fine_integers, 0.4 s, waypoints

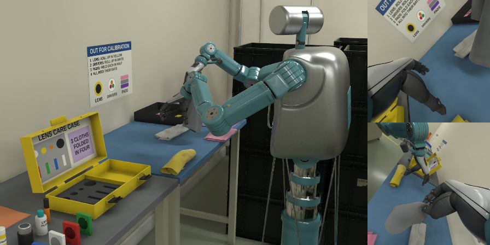R 574 -92 1078, 4 10 -99, 37 92 10, 0, tips 17 42 123, 24 56 125, 4 54 124. L 570 117 977, 5 0 -100, -100 7 -5, 96, tips 15 11 123, 21 -104 125, 4 -104 125. Base. Camera -213 1799 1462, 39 -88 -26, -91 -40 1
57441,-9226,107762,5921,30612,1591,0,1705,4160,12276,2373,5608,12519,377,5388,12410,57044,11703,97710,-21145,22699,-549,9600,1462,1074,12345,2142,-10374,12466,406,-10413,12548,0,0,0

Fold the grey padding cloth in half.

57436,-9224,107770,5913,30615,1592,0,1819,6482,11162,1994,3828,11708,435,4772,12034,57043,11703,97712,-21146,22699,-550,9600,1466,1097,12415,2132,-10409,12546,410,-10435,12546,20,7,0
